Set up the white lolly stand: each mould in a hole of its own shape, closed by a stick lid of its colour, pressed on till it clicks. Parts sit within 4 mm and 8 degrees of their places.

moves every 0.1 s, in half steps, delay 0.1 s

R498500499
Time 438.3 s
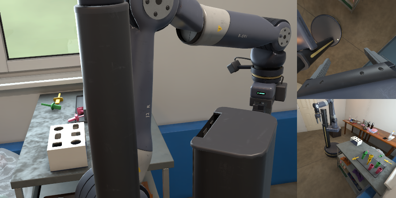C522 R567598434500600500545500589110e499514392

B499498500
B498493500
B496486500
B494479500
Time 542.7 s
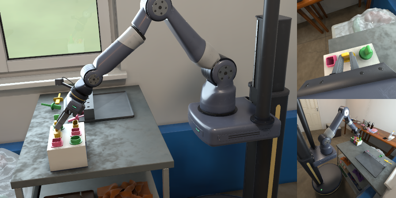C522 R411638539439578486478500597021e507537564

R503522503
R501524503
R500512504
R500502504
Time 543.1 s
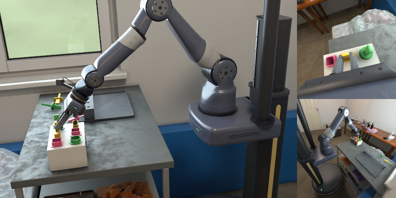C522 R411639539438577486478500597021e507537564

R500500504
hold
hold
R502498501500500500500
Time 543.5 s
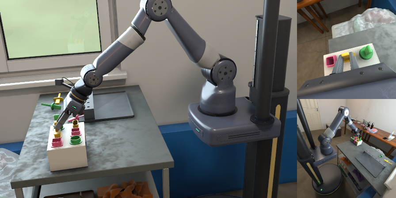C522 R410638539439578486478500597021e507537564

hold
hold
hold
R501498503500500500512
hold
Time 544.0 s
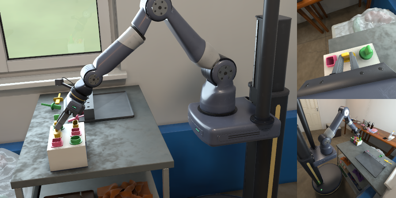C522 R411638539439578486477500597021e507537564

hold
hold
R507490503
R525470508501500498500
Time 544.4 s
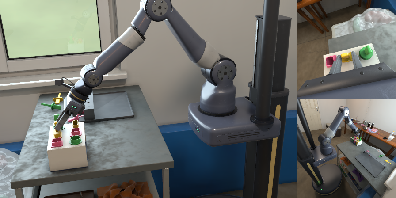C522 R411638539439578486477500597033e507537564

R534450512501502498500
R528434511498504499500
R509436515494508500500
R489452526484522498500
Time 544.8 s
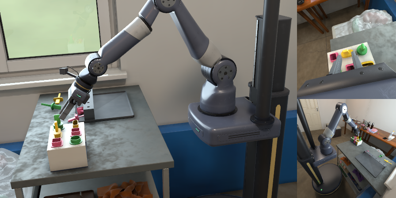C522 R416627541439578487480501598033e515530566

R472472542474536494500
R459494559466550493500
R452510569459560494500
R452518573455562494500
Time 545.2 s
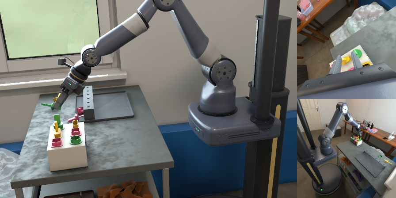C522 R410622549439578488505518598033e515530570

R455518579455562494500
R458516582455562494500
R460516581456562497500
R463518584456562497500
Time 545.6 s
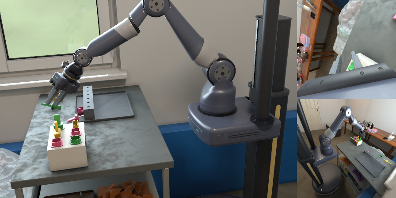C522 R400626566438578491549548573033e507535576

R467518586456560497500
R470518589455560499500
R472518590454560501500
R475518591456560501500
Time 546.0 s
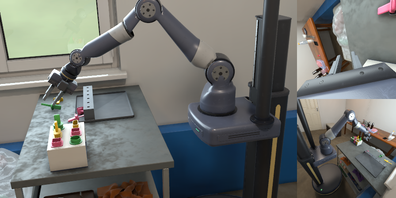C522 R391632587436576494575564516033e501541584

R478518595456560501500
R482518596454560502500
R486518598454560502500
R487518599453560504500
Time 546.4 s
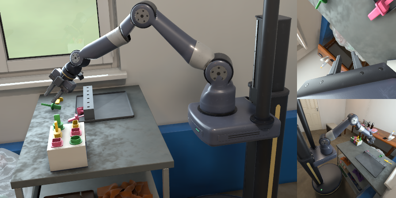C522 R386636608433574498569561460033e496548594

R490520602453560504500
R495518602454558507500
R499518601454560507500
R503518603453558509500
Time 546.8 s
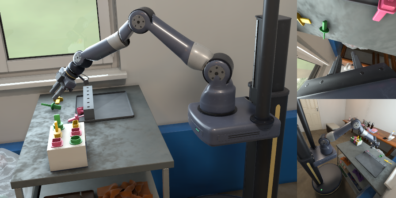C522 R384641631431572503537539416033e494555604

R506522600455556510500
R511526595458552508500
R511534578464544509500
R508546549478528506500
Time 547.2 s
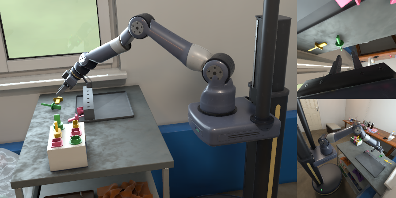C522 R385646652428569507497508400033e493562615

R505552526490514504500
R499540508
R495524502500502500500
R494510498
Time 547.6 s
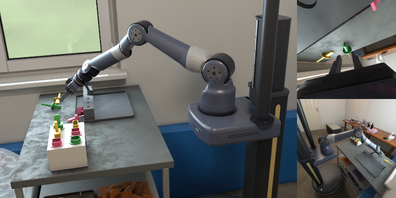C522 R385656657427568509487500401033e491570619

R498504499
hold
hold
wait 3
R502496496
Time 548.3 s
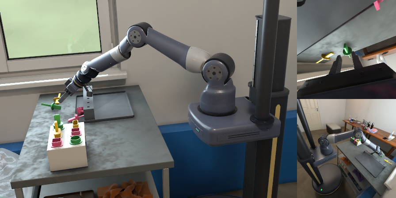C522 R384657657428568509487500401033e490572619

hold
hold
R503498499
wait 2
R499512502
R493530501500498500500
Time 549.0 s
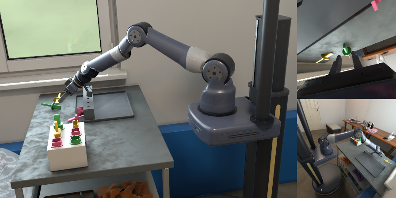C522 R384657657428568509487500401033e490572619

R481540503
R470536505
R471528503
R480520501
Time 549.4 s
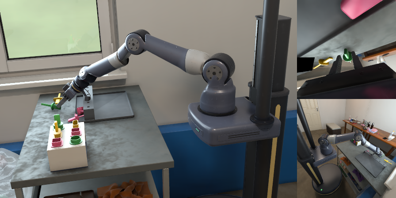C522 R380665658428569509488500401033e488582620

R491508501
R497502501
hold
hold
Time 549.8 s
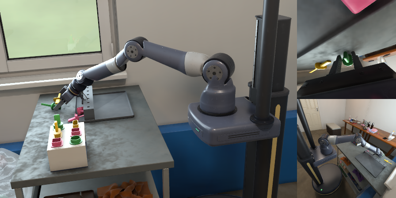C522 R377668658428569509488500401033e486588620

R503498499500500500467
hold
hold
hold
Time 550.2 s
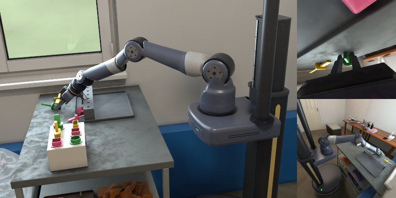C522 R377668658428569509488500401022e486588620

hold
hold
R503494499
R500472500
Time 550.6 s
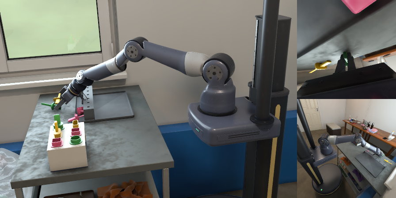C522 R377668658428569509488500401009e486588620

R500444500
R503416499
R503400499
R501392498
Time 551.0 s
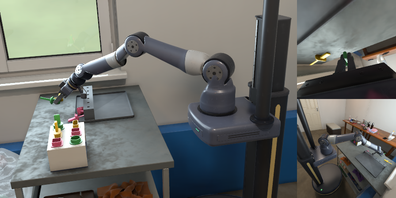C522 R377657658428569509488500401009e488581619

R501390498
R497388492500496500500
R494392482503492499500
R493404460508486492500
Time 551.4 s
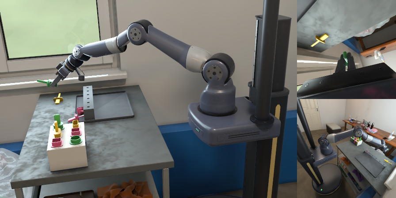C522 R376634657428569508489500401009e491568617

R494416435512480486500
R497440412517474481500
R503464399520470478500
R507486393523468475500
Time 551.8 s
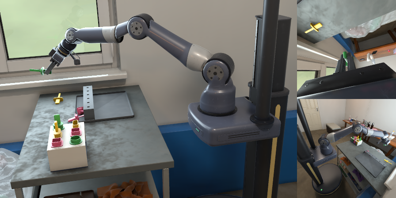C522 R375617647432574505501508400009e492562611

R513500391526466474500
R516510392525464476500
R519512391526462474500
R525512393529462473500
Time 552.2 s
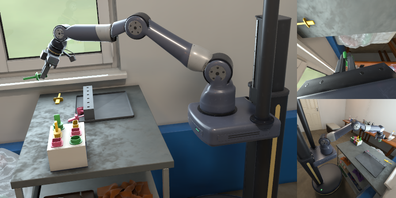C522 R377616621448585505531524408009e490559599

R527510397529464473500
R533504399528464475500
R537502400530464474500
R540496402532464474500
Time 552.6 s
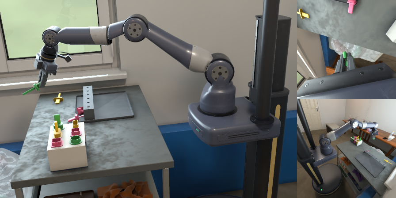C522 R382618601462592510558532425009e488559586

R543494405534464475500
R549488408535464473500
R553482409535466473500
R553476414536468476500
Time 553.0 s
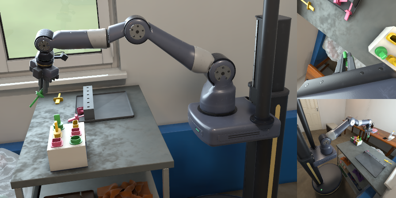C522 R392617577477593528584533457009e489558571

R554470416536470476500
R558466418535472478500
R559462420534472480500
R560458427534476481500
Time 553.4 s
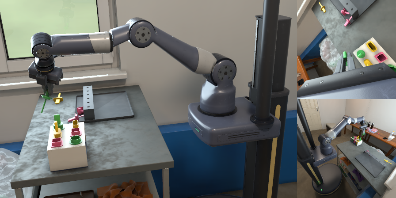C522 R403611558485586548596524487009e493558556

R563454426535478482500
R565454427535480484500
R564458429532482485500
R561474436529486486500
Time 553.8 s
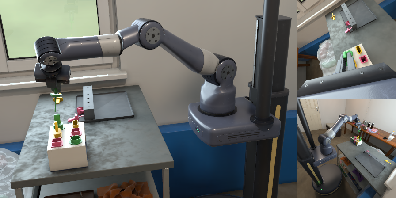C522 R415603543485575564599514507009e499557543

R555500445526490489500
R541536463518492492500
R531566476512494496500
R518578492
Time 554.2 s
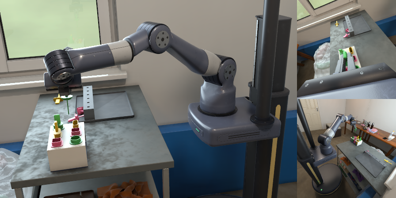C522 R428602528484561578598501519009e504559533

R509578499500500500500
R503562503
R501540503
R501520503
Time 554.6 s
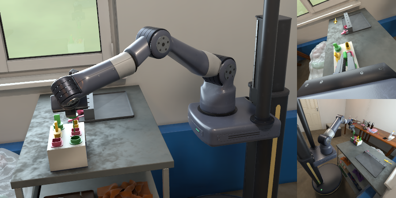C522 R430618527484558580598500520009e504562530

R503506503
R501502503
hold
R502498501
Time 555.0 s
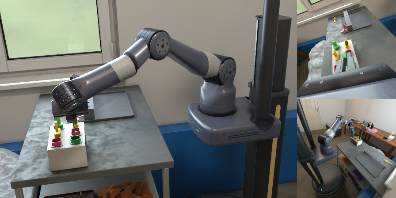C522 R430621527484559579598500520009e503563530

hold
hold
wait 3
R502498505
R501500507
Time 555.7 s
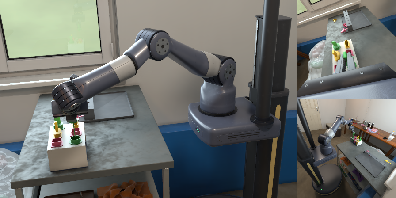C522 R430621527484559579598500520009e503563530

hold
R501498503
hold
hold
R501512503
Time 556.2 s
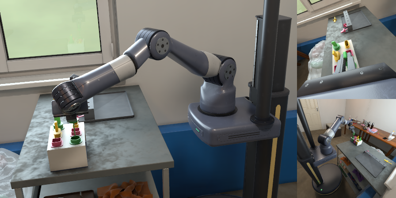C522 R430621527484559579598500520009e503563530

R499530502
R501548503
R501556503
R501550503
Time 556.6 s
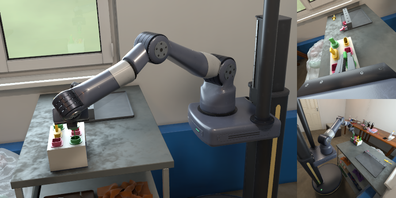C522 R430629527484559579598500520009e502566530

R503538503
R503526503
R502520501
R502516501
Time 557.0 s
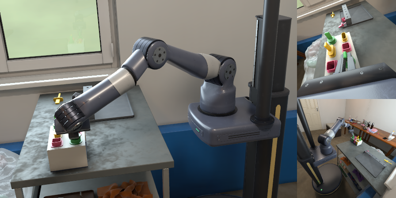C522 R430637527484559579598500520009e501570529

R501518503
R501522503
R501524503
R501514503496500498500
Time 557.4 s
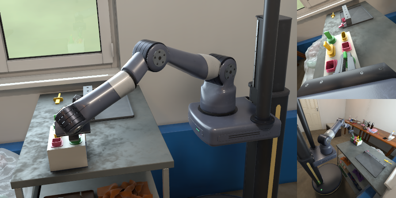C522 R430638527483557581598501520009e501572528

R501504503
R501500503
hold
hold
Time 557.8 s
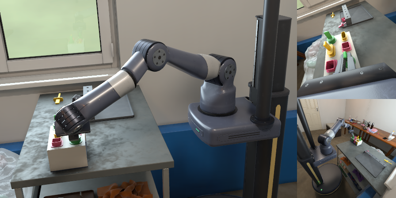C522 R430638527484558580598500520009e501572528

R501500503498500499540
R501500503498500499540
R501500503498500499540
R504498502500500500540
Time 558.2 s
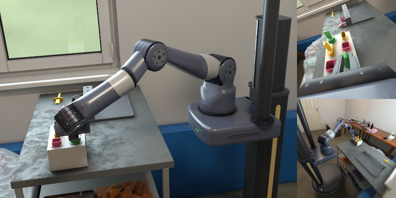C522 R429638527484558580598500520019e501572528

R504496502500500500537
hold
R501498503
hold
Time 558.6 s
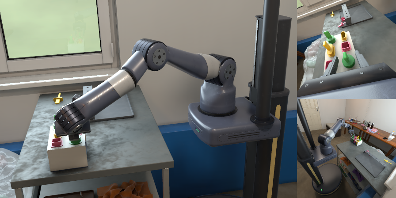C522 R430638527484558580598500520055e501571528

hold
hold
R502492494
R506478474
R510462461
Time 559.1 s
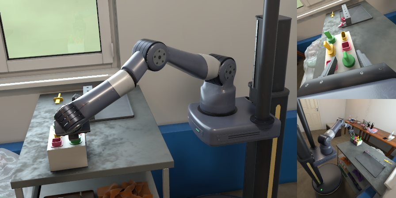C522 R430638527484558580598500520065e501572528

R508446464
R501436483500496496500
R491432507501488487500
R479440526504480476500
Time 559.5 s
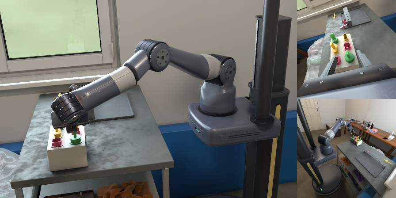C522 R430625520484559579597497522065e503571526

R466466540504470463500
R459490548504462454500
R457500556505458450500
R457502558505456450500
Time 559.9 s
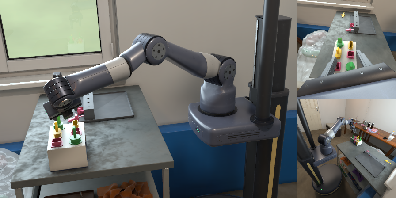C522 R423619528483562577584469544065e501567531

R457502558505454450500
R459502559507454451500
R460502559509454452500
R462502560508452454500
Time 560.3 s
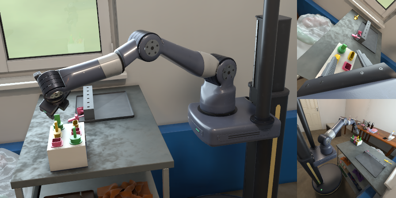C522 R413620541481565574547440565065e496566538

R464500561508452456500
R465498564508452454500
R468500562509452456500
R468500562509452456500
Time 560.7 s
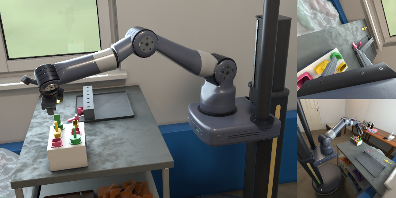C522 R405621554479568570498428569065e493564546

R470498563511452457500
R471498564513452458500
R473496567513450458500
R473496565512450460500
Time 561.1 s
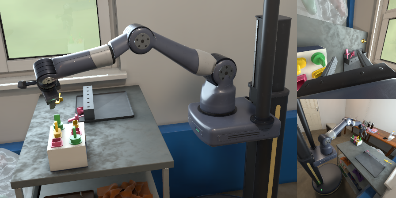C522 R398621568476569568451431553065e491563553

R474496567514450460500
R479496567514450460500
R480496570516450461500
R480494570516448461500
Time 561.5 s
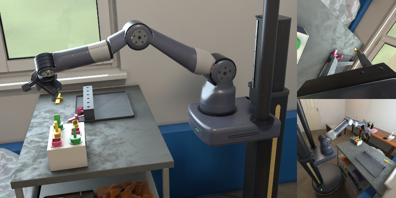C522 R392620583473571565417448522065e489561561

R481494566518450462500
R484498569518450462500
R485508572520448461500
R487522568519452465500
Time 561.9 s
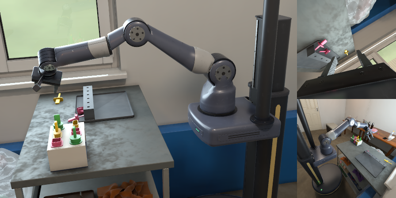C522 R388620598469571563405475481065e488560570

R489550558517460470500
R493574543514470477500
R501592524509480489500
R504598510504490495500
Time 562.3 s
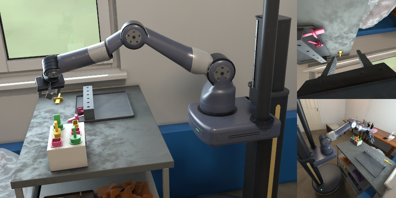C522 R385633609466570563411499454065e485564576

R503600503
R501594503
R500570506
R499544508
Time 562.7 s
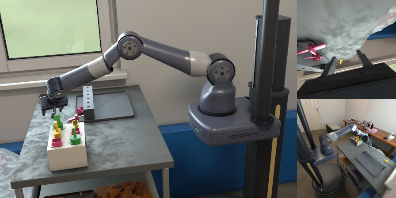C522 R386654610466570563412501452065e481574577

R500518506
hold
hold
hold
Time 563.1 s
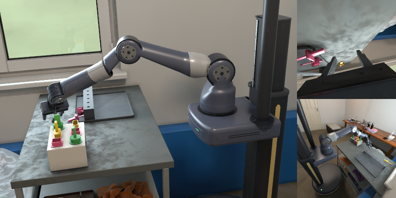C522 R385658611466570563412500452065e480578577

hold
hold
R501498498
hold
R503500499
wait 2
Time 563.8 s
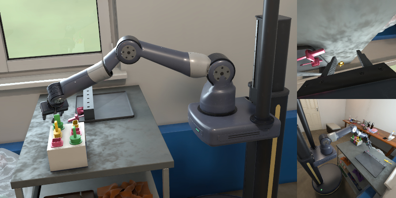C522 R385658611466570563412500452065e480578577

hold
B500495500
B499485500
B497473500
B496462500
